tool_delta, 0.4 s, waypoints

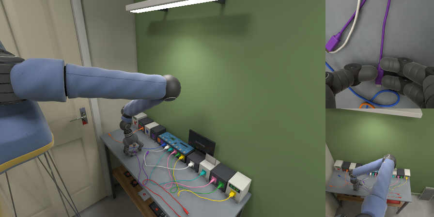R -195 809 969, 18 98 10, -87 20 -45, 4, tips 0 -15 157, 15 9 161, -15 14 159. Base. Camera 814, 1 41 91, 100 -1 0

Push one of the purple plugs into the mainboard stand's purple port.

R501501503501500500496t500506497i500494496m500495498 B500500500
